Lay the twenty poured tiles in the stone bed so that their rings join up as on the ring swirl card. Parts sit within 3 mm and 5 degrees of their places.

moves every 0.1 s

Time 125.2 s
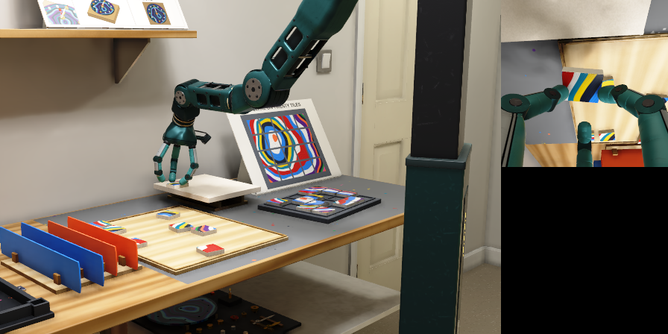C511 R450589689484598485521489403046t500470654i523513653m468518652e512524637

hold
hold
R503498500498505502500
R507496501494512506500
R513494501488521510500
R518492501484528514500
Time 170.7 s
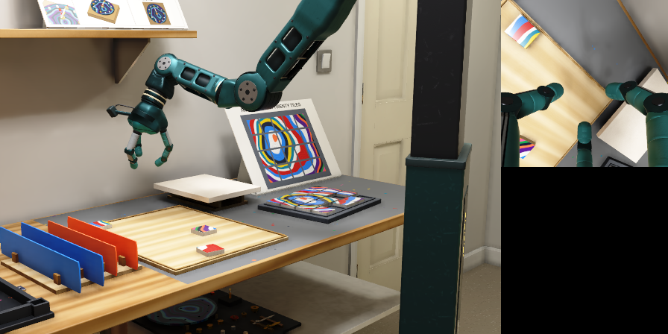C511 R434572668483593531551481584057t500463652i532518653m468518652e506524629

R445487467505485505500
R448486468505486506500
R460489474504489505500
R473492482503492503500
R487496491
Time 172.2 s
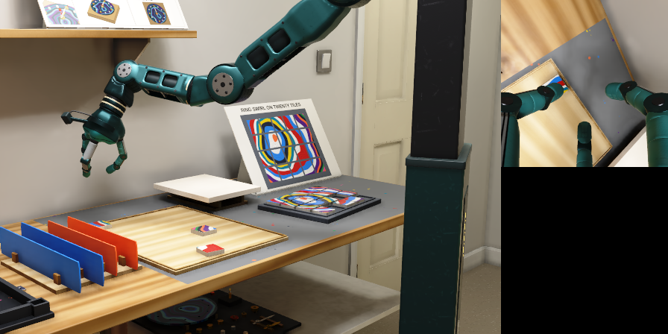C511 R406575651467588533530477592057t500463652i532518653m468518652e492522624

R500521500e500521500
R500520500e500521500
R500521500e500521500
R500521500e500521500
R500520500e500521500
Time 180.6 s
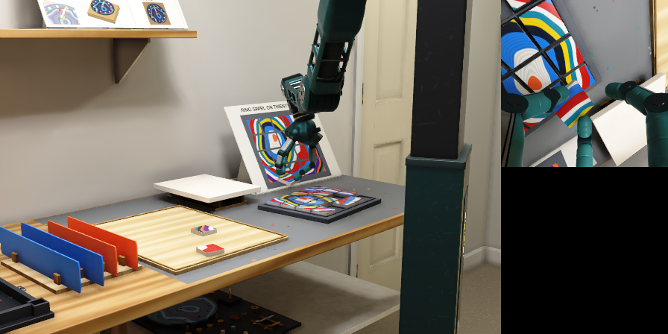C511 R532589705464592485407466515046t500470652i532518653m476514653e545528650

R561512475484493497500
R555516471485498497500
R549519469488502496500
R536518473492503496500
R524515479495504497500
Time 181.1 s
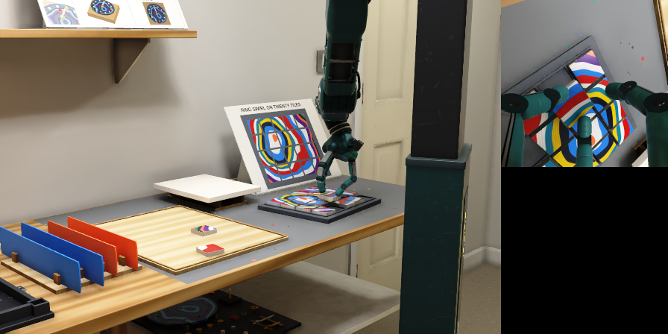C511 R557597690468588465406475521046t500470652i532518653m476514653e556529650

R511508489
R503503497499501499500
hold
hold
R500499500
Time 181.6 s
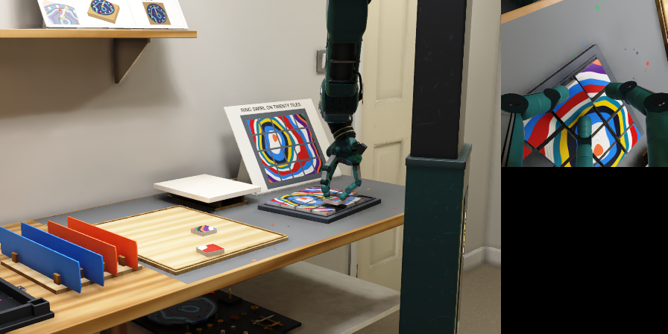C511 R559599689469588464406476523046t500470652i532518653m476514653e557530649

hold
R500502500500500499500
R499506501500501498500
R499509501500501498500
R499510501
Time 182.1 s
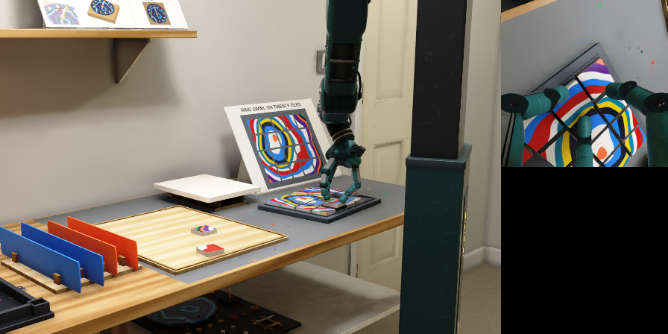C511 R559602689470589464405478524046t500470652i532518653m476514653e556529650

R500508500
R500506500
R500504500
hold
hold
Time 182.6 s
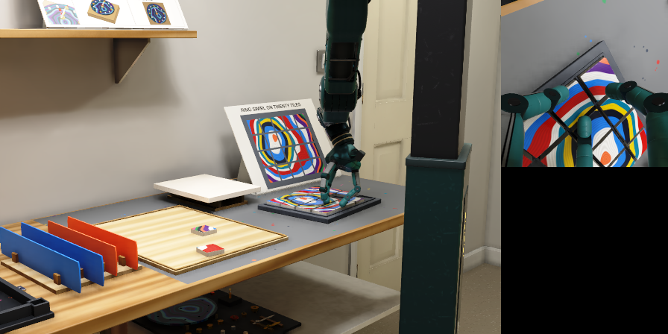C511 R559604689470589465405478524046t500470652i532518653m476514653e556528651

hold
Rt500501500m500500499
Rt500499500m501500500
Ri501501500m499501500
R500498500t500498500i502501500m498501500
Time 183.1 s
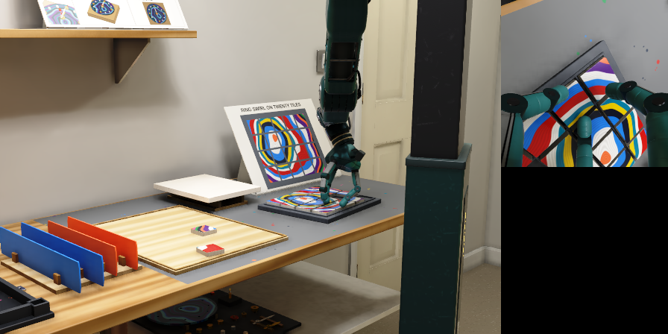C511 R559604689470589465405478524047t500469652i532519653m476514653e556528651

R500493500t500497500i503502500m497502500
R498488499500498500500t500495500i504502500m492505500
R489484495502487499500i502501500m493504500
R477482490504474499500t500497500i499500500
R465481482505465498500i497498500m499501499
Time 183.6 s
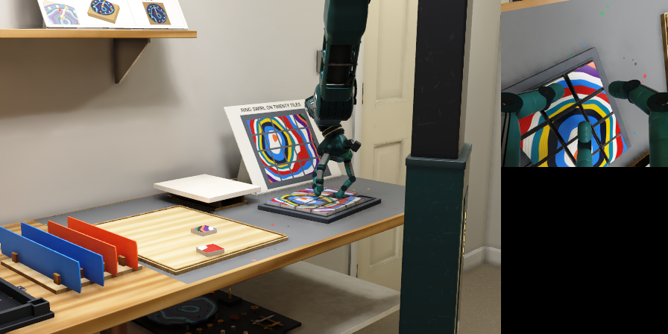C511 R553597687480591462402479500059t500464653i535520653m468518653e552533644

R458482475506461498500
R455486468506461498500
R455490464506463498500
R455495459507465499500
R455498456507467500500
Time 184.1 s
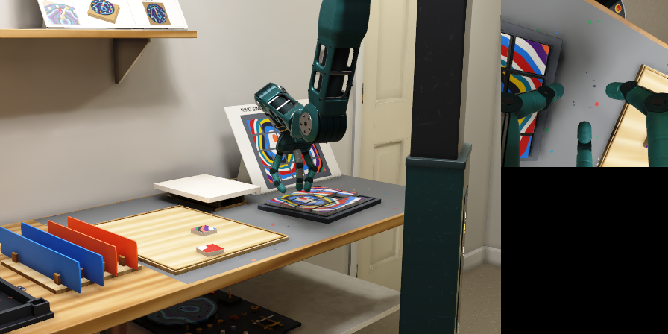C511 R531591669508595471424487437057t500464653i532519653m469518652e544542620

R457500454507469501500
R458501453507470502500
R461501454506471503500
R463501455506472504500
R464501456506472506500
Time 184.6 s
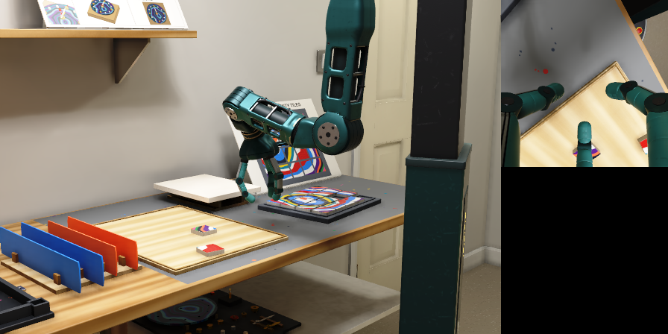C511 R511591646516598490466496406057t500464653i532519653m469518652e550545602

R464501456506472507500
R464501456506471507500
R465502456506471508500
R465505454506470508500
R465508453506469508500
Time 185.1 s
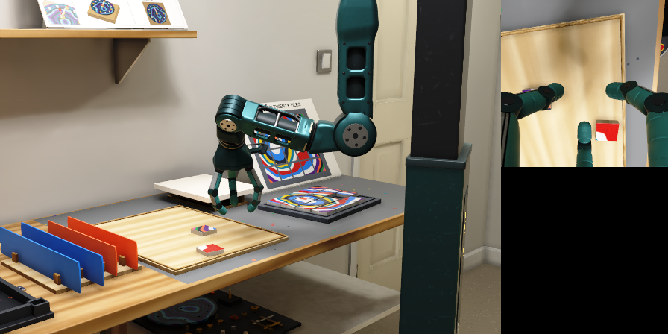C511 R492592623504600508518508402057t500464653i532519653m469518652e559545599

R465514452507468508500
R467519452508468508500
R474519461506474507500
R482516473504482505500i499500500
R491510486502490503500
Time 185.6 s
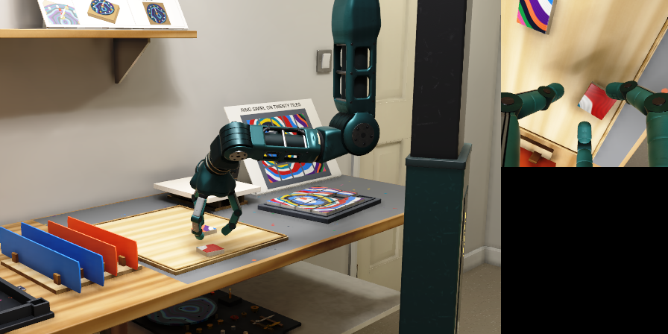C511 R479600604488597519557522421056t500464653i532518653m469518652e559545601

hold
hold
R500500500
R499501500
R499505499500501500500
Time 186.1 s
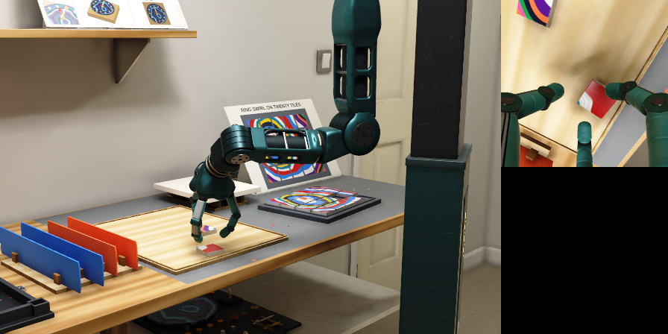C511 R479601604487597518558523422056t500464653i532518653m469518652e559545601

R498509499500502500500
R499511500
R499510500
R500508500
R500505500
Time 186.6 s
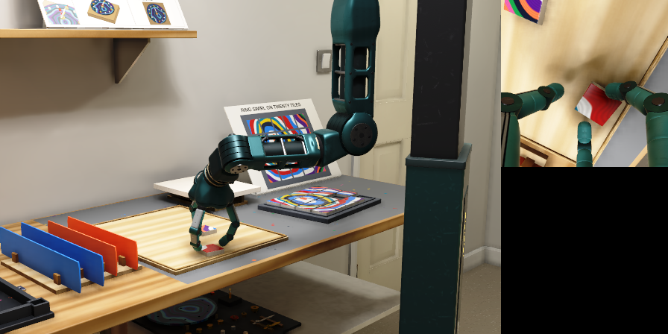C511 R478606604487597519557523421056t500464653i532518653m469518652e558545601

R500502500
R500501500
hold
hold
Ri492495500m508496500
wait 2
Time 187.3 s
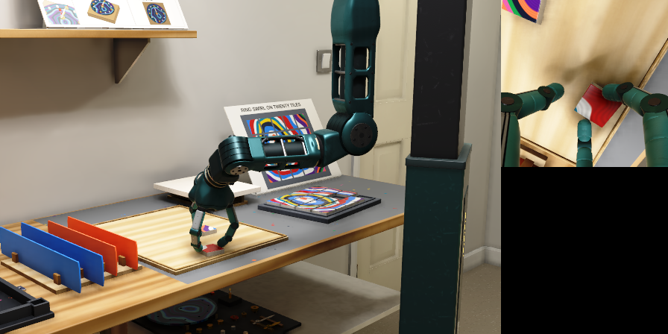C511 R478606604487597518557523421049t500464653i527515653m473515652e558545601

Ri495497499m504498500
Ri494496499m506496500
Ri492495498m509495499
Ri490494497m511494498
R500501500i488493495m513493496
Ri486492494m514492494
Ri485491493
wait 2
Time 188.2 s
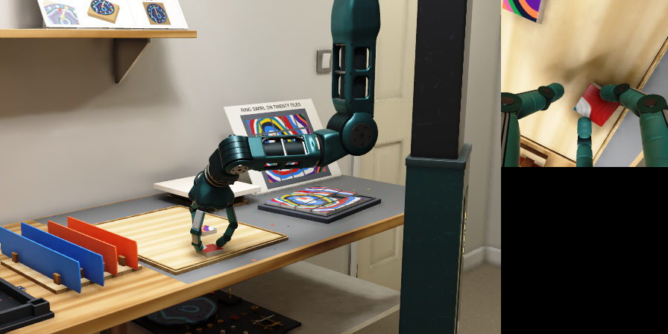C511 R478606603487597518557523421047t500464653i526515654m474515654e558545601

R500494501499501500500
R501487503498504501500
R504482509494514505500
R508481517488525510500
R511481523485534513500
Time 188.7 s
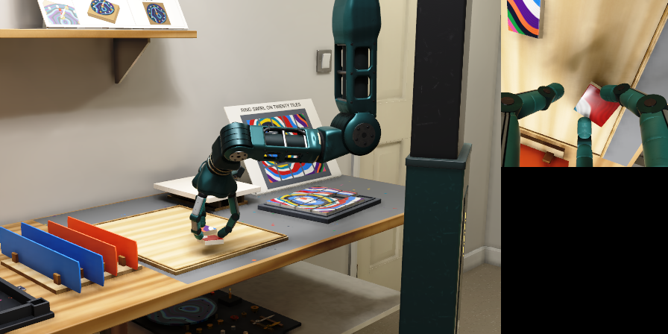C511 R480600607483598512539518410047t500464653i526515653m474515654e561545601

R513481526484539514500
R514482527484540513500
R514484528485541512500
R514487528486541512500
R515489529487542512500
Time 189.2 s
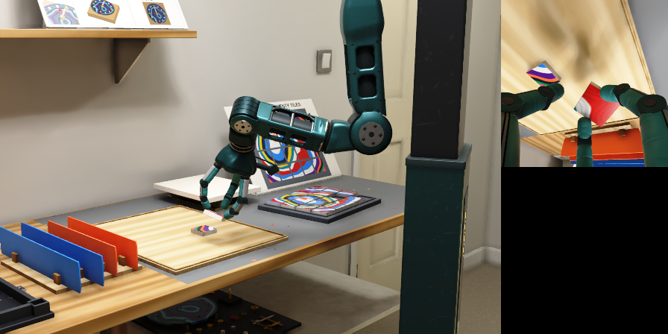C511 R486591621464593503467490406047t500464653i526515653m474515654e567545599

R516491530488542511500
R517493530488542511500
R518495531488542511500
R520497531489542511500
R521497531490543512500
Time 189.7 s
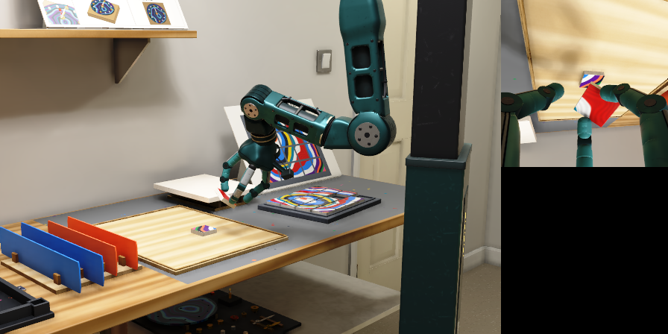C511 R495587637451586516418461459048t500464653i526515653m474515654e567544594

R521498531490543512500
R522500532490543513500
R522501532491543513500
R523501531492542513500
R523500532492542513500
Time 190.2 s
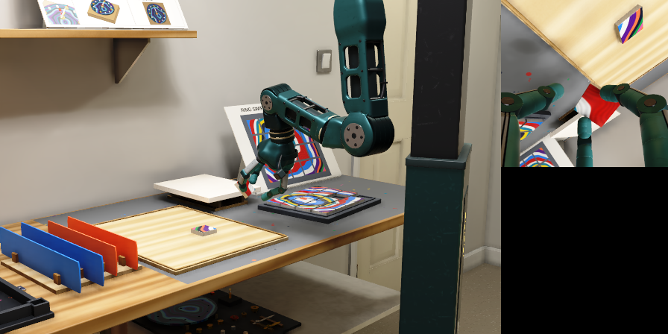C511 R506587654454579540426441532048t500464653i526515653m474515654e563544589

R523500533491543513500
R523500532491543514500
R524501532491542514500
R525500533491542514500
R526499534491542514500
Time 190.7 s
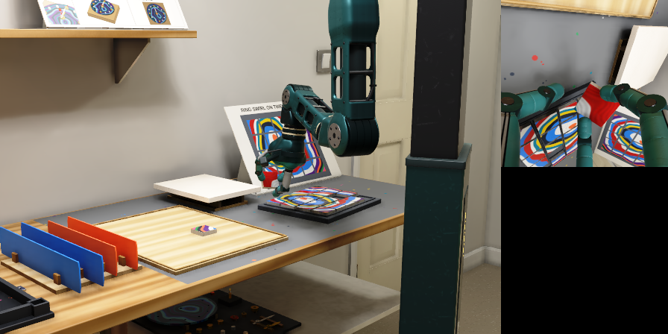C511 R519587672472578556488439578048t500464653i526515653m474515654e556545593

R526499534490542515500
R527500534490542515500
R528500534489541515500
R529500534489541516500
R530501534488541516500
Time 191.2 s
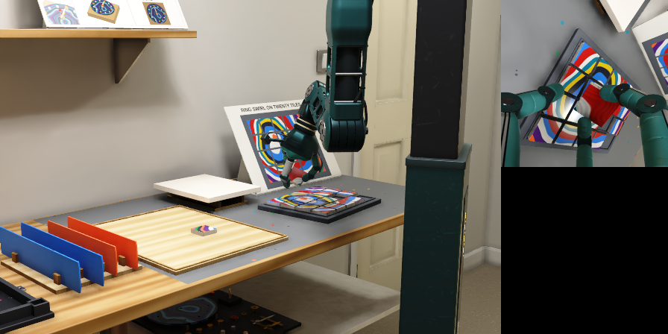C511 R534587690492584553561462569048t500464653i526515653m474515654e554545607

R531502533487540516500
R531503533487540516500
R531505532487540517500
R530507531487540517500
R529509530487540517500
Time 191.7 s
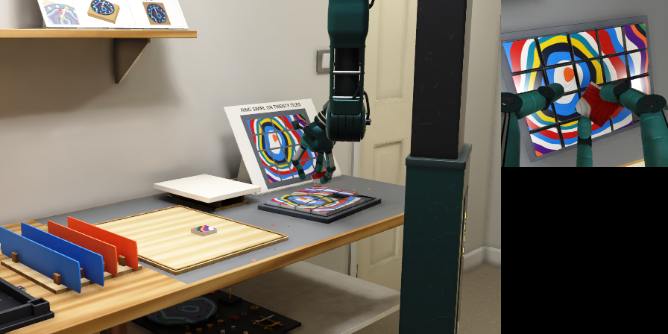C511 R550590707497594534599499512048t500464653i526515653m474515654e558542625

R528512528487539518500
R527515526487539518500
R525517523487537516500
R519515517490529512500
R513512511493521508500
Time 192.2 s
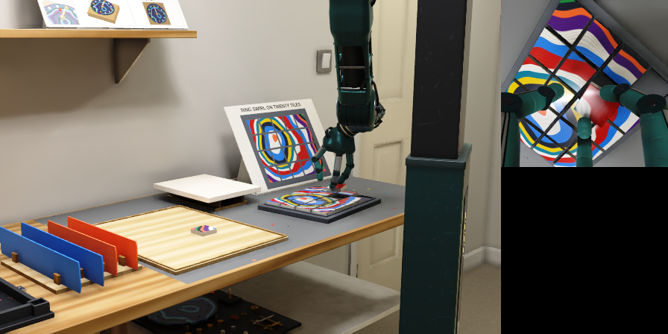C511 R563597719485598515582521447048t500464653i526515653m474515654e566535639

R506507505497511504500
hold
hold
hold
R500504500501500501500
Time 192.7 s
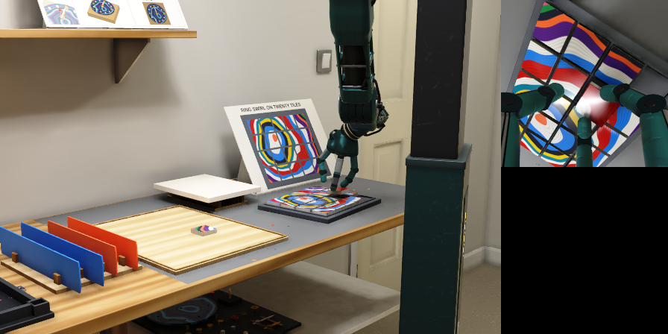C511 R564599721482597514576523439048t500464653i526515653m474515654e567534640

R500508500501500502500
R500510500501500502500
R500509500
R500507499
R500505500
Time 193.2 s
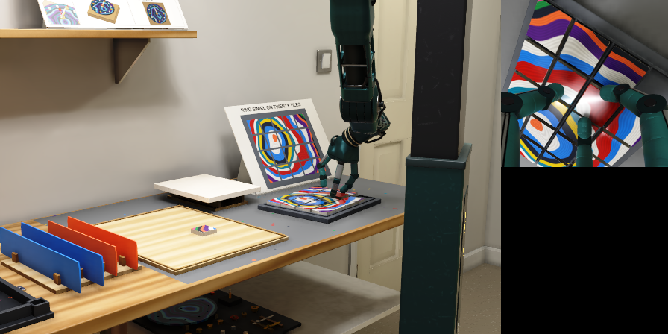C511 R564604721480597516575525439048t500464653i526515653m474515654e568534641

hold
hold
hold
Ri499499499m501499499
Ri499500500m501500500
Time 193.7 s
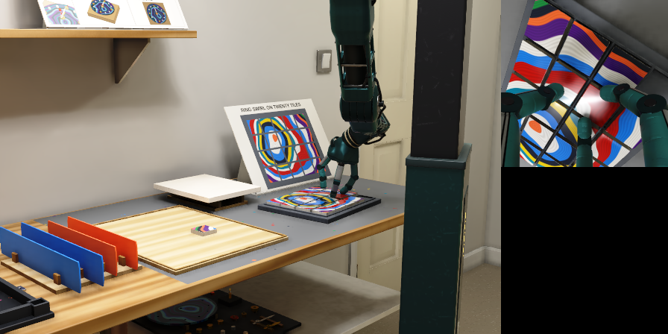C511 R564604721480597516575525439048t500464653i526515653m474515654e568533641

Rt500499500i501501500m499500500
R500499499t500498500i502501500m498501500
R500494499t500497500i503502500m497502500
R497488498500498500500t500497500i506504500m494503499
R485480491501492501500t500499500
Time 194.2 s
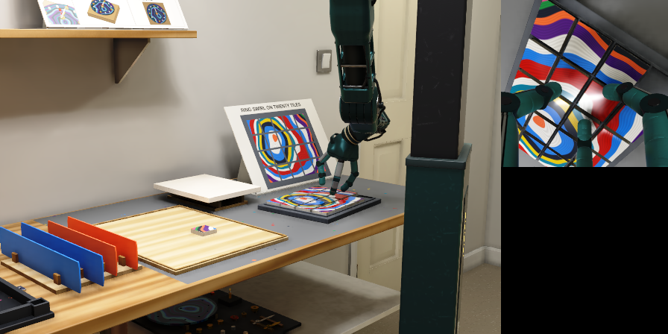C511 R563601720480597515576526441056t500461653i530517653m470517653e568534640

R471476481501484501500t500502500i503502499m497502499
R458478471500478502500t500503500
R450482465499475502500
R447489461498475503500
R447494460498475504500
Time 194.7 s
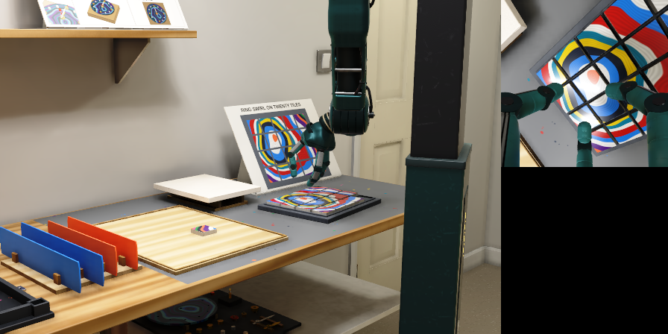C511 R540592703472596506593528475057t500463653i532518652m468519653e561539631

R447499458497476504500m501500500
R448501457497476504500
R449502456497477505500
R449501455498477505500
R450500455499478506500
